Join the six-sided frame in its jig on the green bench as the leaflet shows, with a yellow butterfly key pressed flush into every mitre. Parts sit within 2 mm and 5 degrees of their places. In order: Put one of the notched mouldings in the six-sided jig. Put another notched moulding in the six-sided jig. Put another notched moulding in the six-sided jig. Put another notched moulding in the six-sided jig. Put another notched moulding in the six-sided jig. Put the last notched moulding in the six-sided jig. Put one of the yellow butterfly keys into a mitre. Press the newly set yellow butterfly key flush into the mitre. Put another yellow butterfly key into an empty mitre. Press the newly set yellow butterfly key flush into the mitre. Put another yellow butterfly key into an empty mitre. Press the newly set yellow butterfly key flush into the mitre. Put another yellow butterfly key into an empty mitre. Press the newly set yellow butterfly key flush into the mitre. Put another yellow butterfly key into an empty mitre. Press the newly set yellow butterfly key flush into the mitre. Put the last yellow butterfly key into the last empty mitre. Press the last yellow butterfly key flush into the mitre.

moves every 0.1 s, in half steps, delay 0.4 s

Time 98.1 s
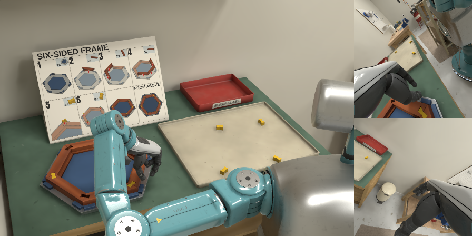C534 R690646509500600500497500600096t515488623i521606624m504606625e735651465 L489704485500600500416500447006t515469624i516439625m506456574e480683410

L560500523500540500500
L562500524500540500500
L563500522500540498500
L563500522500540498500
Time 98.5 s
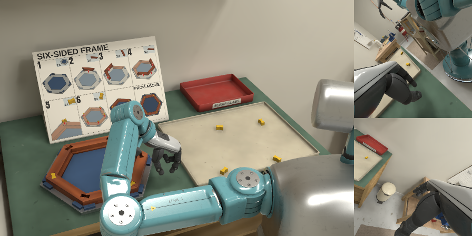C534 R690646509500600500497500600096t515488623i521606624m504606625e735651465 L503704490500600500404500473006t515469624i516439625m506456574e476682420

L562500524500540500500
L562500524500540500500
L562502524500540500500
L563506522500540500500
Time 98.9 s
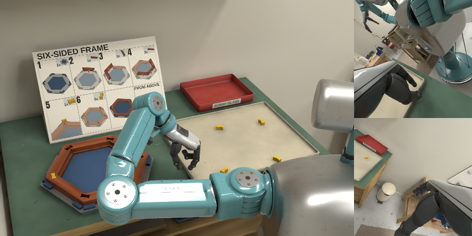C534 R690646509500600500497500600096t515488623i521606624m504606625e735651465 L516704495500600500400500503006t515469624i516439625m506456574e473680434

L561510521500538498500
L557516520500538498500e520490578
L551522519500534500500e522492570
L541522517500526500500
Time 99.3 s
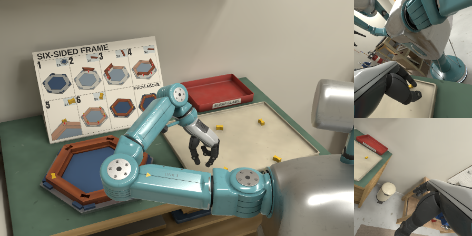C534 R690646509500600500497500600096t515488623i521606624m504606625e735651465 L531704500499600500407499536006t515469624i516439625m506456574e474678456

L530520513500518498500
L521516507500512498500
L512510503500508500500
hold
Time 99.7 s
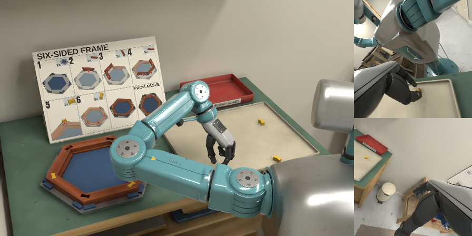C534 R690646509500600500497500600096t515488623i521606624m504606625e735651465 L541708504500600500417500556006t515469624i516439625m506456574e477677468

hold
hold
L500500500
hold
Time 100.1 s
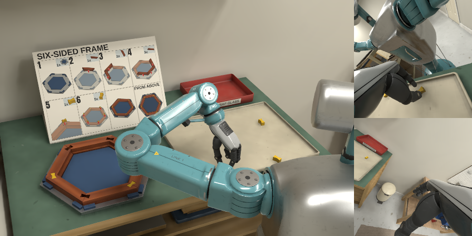C534 R690646509500600500497500600096t515488623i521606624m504606625e735651465 L544710505500600500422500562006t515469624i516439625m506456574e479677475

hold
L500508500
L500514500
L500518500
L500518500t500498500i500502500
L500514500t500495500i500505500
L500508500
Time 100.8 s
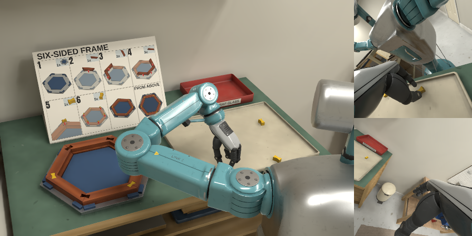C534 R690646509500600500497500600096t515488623i521606624m504606625e735651465 L544711505500600500422500562006t515469624i516439625m506456574e479678475

Lt500496500i501505500
Lt500496500i501505500
Lt500498499i500502499
Lt501494498i501506497m501500498
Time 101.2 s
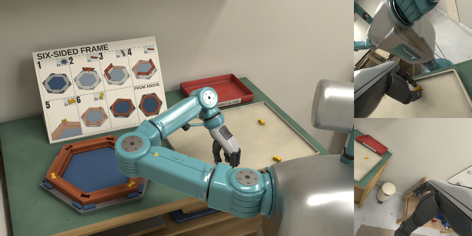C534 R690646509500600500497500600096t515488623i521606624m504606625e735651465 L544715505500600500422500562004t515467624i516440626m506456574e479679475

Lt501490496i502510495m501500497
Lt501489496i502511496
Lm500500497
L500496500500498500500m500500497
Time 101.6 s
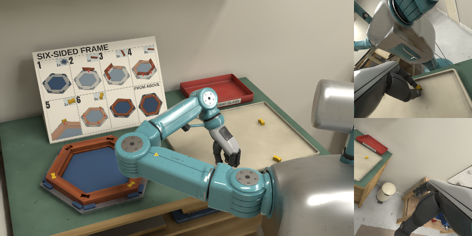C534 R690646509500600500497500600096t515488623i521606624m504606625e735651465 L544715505500600500422500562000t515464624i516444626m506456574e479679474

L498486502m500500497
L487474501500494500500m500500497
L475464503502488500500
L459460508502480502500m500500497
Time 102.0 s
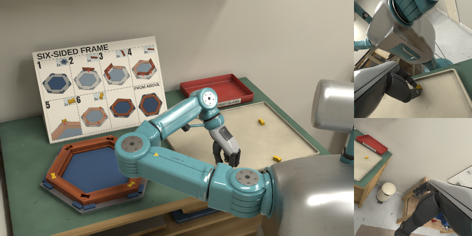C534 R690646509500600500497500600096t515488623i521606624m504606625e735651465 L544715505500600500422500562000t515463624i517445625m507456571e479679474

L445462511499474504500
L432474512499468504500m500500497
L428486513499466504500
L426496513499464504500
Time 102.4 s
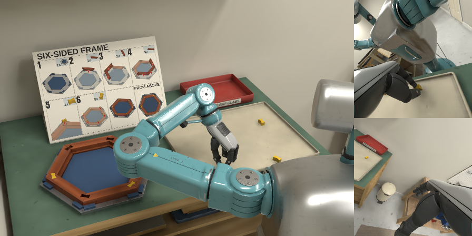C534 R690646509500600500497500600096t515488623i521606624m504606625e735651465 L542710506500600500419500558000t515463624i516445625m507456567e478678472

L426500513499466506500m500499498
L428500513499466506500
L428500513499464504500
L426500513499464504500
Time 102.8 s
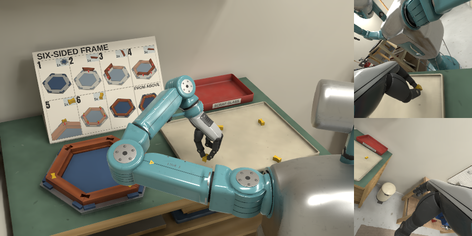C534 R690646509500600500497500600096t515488623i521606624m504606625e735651465 L528704508498600500408498539000t515463624i516445625m507456564e475677464

L426500513499466506500
L428500513499466506500
L427500515499464504500
L428502513499466504500
